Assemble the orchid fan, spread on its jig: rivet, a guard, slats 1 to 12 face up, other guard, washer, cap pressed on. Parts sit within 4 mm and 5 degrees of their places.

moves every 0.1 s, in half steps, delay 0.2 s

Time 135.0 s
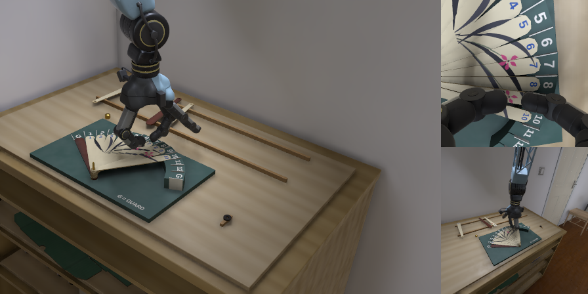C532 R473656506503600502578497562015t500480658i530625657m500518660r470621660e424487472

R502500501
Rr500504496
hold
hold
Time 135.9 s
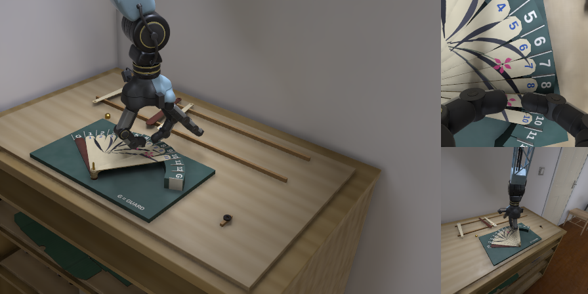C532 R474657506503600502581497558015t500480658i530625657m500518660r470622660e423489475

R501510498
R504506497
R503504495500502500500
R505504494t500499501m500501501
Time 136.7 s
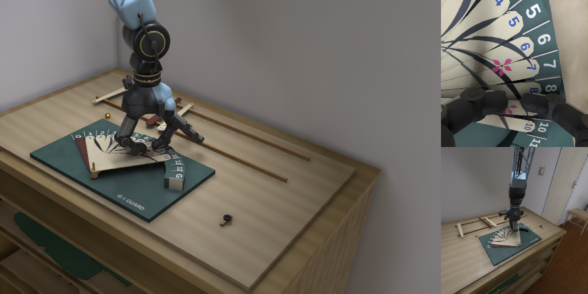C532 R474661505503600502582497557014t500480657i530625657m500518660r470622660e425491476

R499494502t500499501
R500482500
R501472498
R505464494
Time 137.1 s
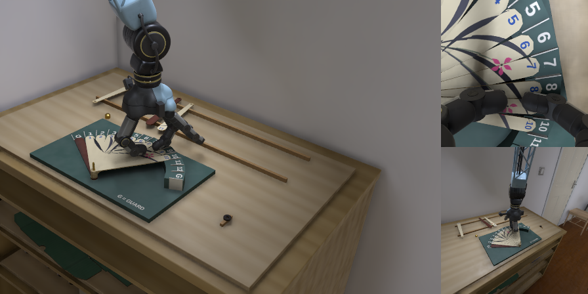C532 R474661505503600502583497556015t500480658i530625657m500518660r470622660e425491475

R508464488
R507474490
R503490493
hold
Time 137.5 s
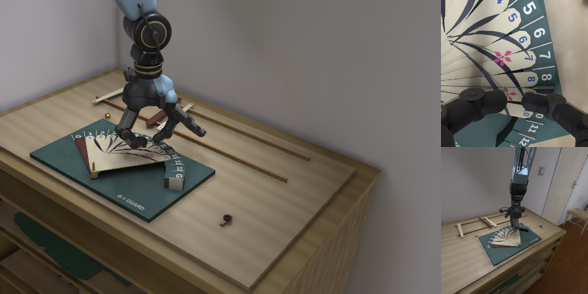C532 R475655504503600502583497556015t500479658i530625657m500518660r470622660e423487473

hold
hold
hold
R499498502
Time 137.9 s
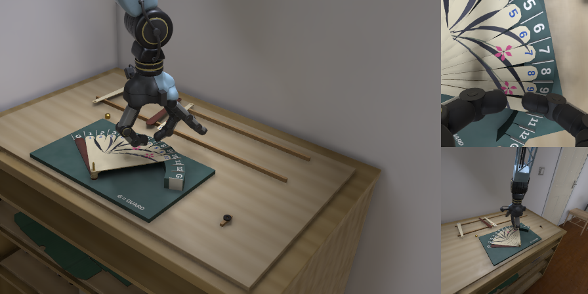C532 R475654503503600502583497556015t500479658i530625657m500518660r470622660e422486472

R502498505500504500500
R503496512500512500500
R509498533500522500500
R513498557500532500500
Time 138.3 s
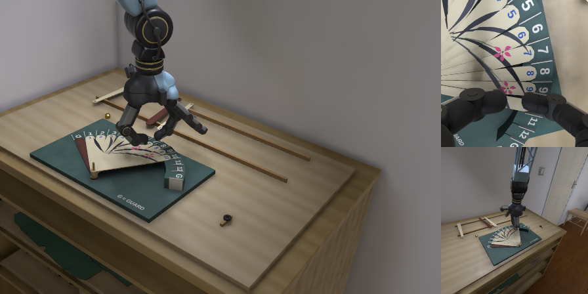C532 R476653503503600502584497555015t500479658i530625657m500518660r470622660e422486472

R518500579501540498500
R523500593501542498500
R524500600500540500500
R526500600500540500500
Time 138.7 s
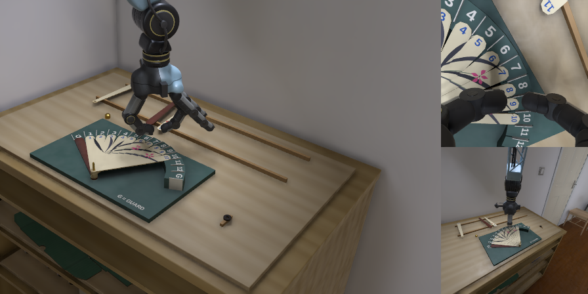C532 R478653516503600501594497534016t500479658i530625657m500518660r470622660e418490479

R525500602499540497500
R525500602501540498500
R525502602501540498500
R527506599501540498500e484574552
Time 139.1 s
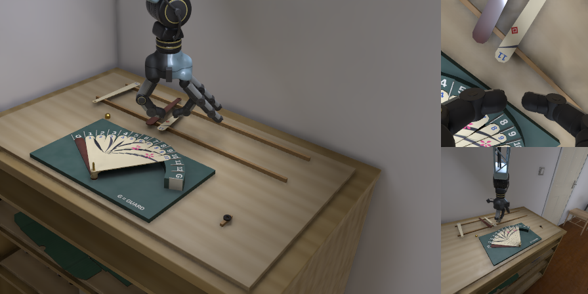C532 R483653536503600499600497506016t500479658i530625657m500518660r470622660e413501491

R524510600501540498500
R523516597501540498500
R522522585501538498500
R519524568503534499500
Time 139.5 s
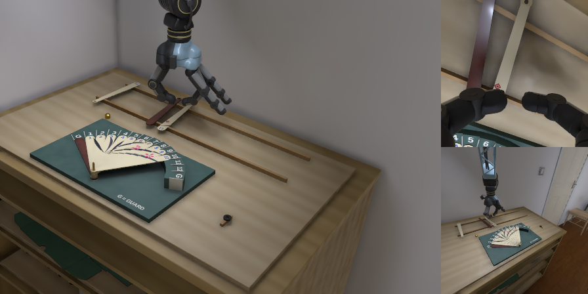C532 R488654556503600498597497478016t500479658i530625657m500518660r470622660e410516502

R510520544503524499500
R508512521503512499500
R503506508
hold
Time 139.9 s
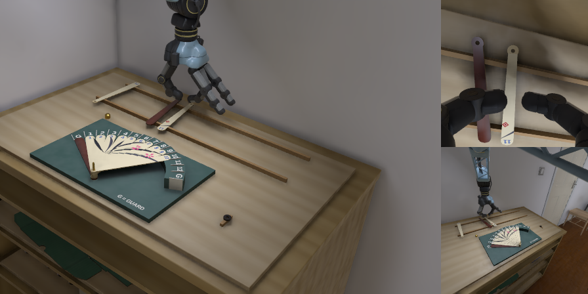C532 R491658569503600498591497458016t500479658i530625657m500518660r470622660e411531508

R500500500500500500500
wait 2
R495516496
R493532492
R491540491
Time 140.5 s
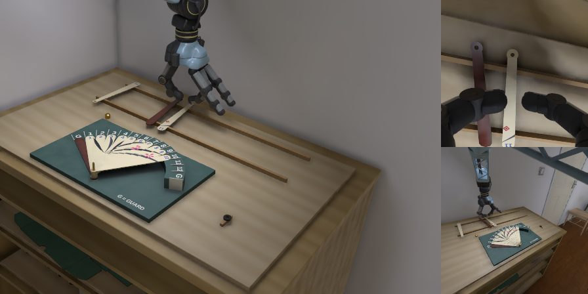C532 R491659569503600498590497457016t500479658i530625657m500518660r470622660e411532508

R495532496
R497522496
R501512498t500502500m500498500r500503497
R501506498t500505500m500495500
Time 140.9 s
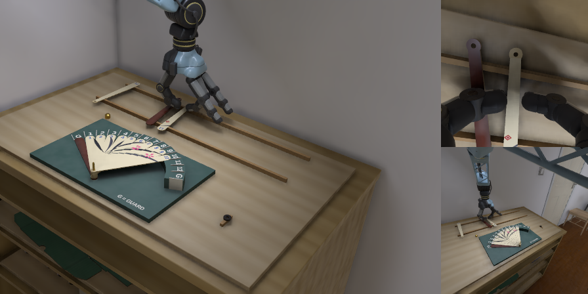C532 R490665568503600498590497457016t500479658i530625657m500518660r470622660e412535509

Rm500495500
R500506500498500495500t500504500m500495500
R500504500497500492500t500499500m500499499
R500500500495500491500t500501499i500499501m500496497r500503497
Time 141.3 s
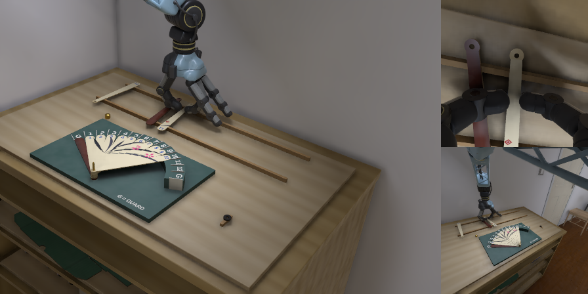C532 R490666568502600499590497457010t500482657i530625657m500516660r470621660e412535509

R501492498496500494500t500503498i500495504m500492495r500499501
R497478496498494495500t500505497i500491507m500490495r500495504
R495464491499486497500i500492506r500493506
R489452473500464500500t500506497i500492506r500492506
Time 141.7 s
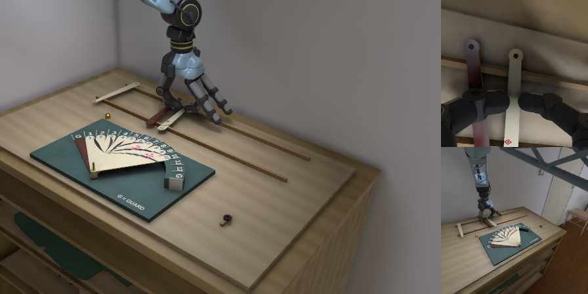C532 R490666568506600497590493457008t500482658i530623658m500514660r470620661e409535510

R483452448500444500500i500492505r500493505e490412469
R472452423499430502500i500492505
R463458405499424502500i500492505r500499501
R461466395499422502500i500492505
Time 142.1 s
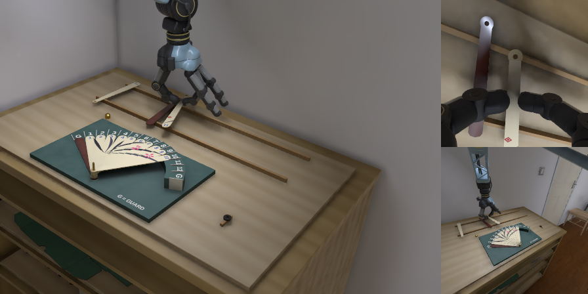C532 R488659565508600498596492473008t500482658i530614665m500514660r470611668e407523506

R457476389499420502500i500492505r500501499
R456486387499420502500i500492504
R456494387498420504500i500492504r500499500
R458498387496420503500r500497502
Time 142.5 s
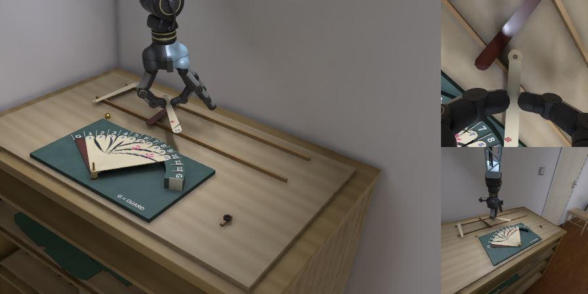C532 R480651543508600503594491532008t500482658i530603672m500514660r470608670e410500492

R458500387496420503500r500495503
R457500389498420504500
R458500387498420504500
R460500388499420502500
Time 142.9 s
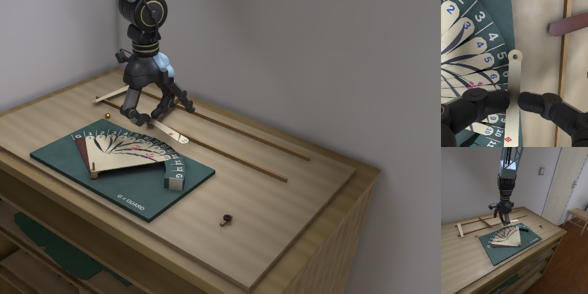C532 R472650520506600506562492578008t500482658i530596676m500514660r470605672e418486475

R458504392499422502500
R464510403499426502500
R471518420498434504500
R482520449498452504500
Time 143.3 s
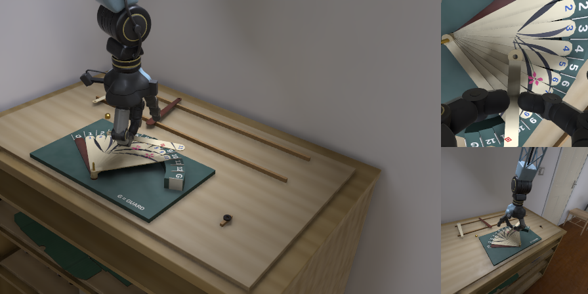C532 R463650498502600508511492599008t500482658i530595676m500514660r470602673e428478456

R489518471499474502500
R496512489500490500500
hold
hold
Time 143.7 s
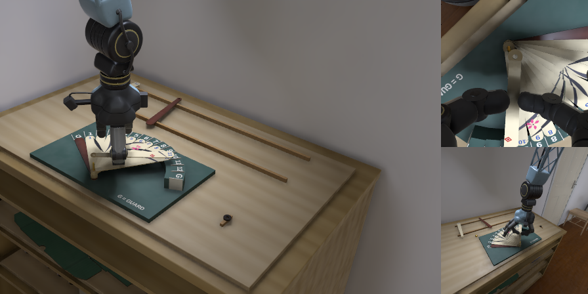C532 R459654486498600507476493597008t500482658i530595676m500514660r470602673e435478448

hold
R499500497502502492500
R499500497503502484500
R496502498
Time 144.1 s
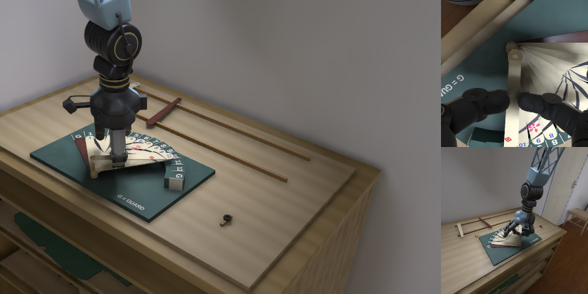C532 R459655486499600507475493597008t500482658i530595676m500514660r470602673e436478448

R499504502501502494500
R503510499
R501512498
R498514499
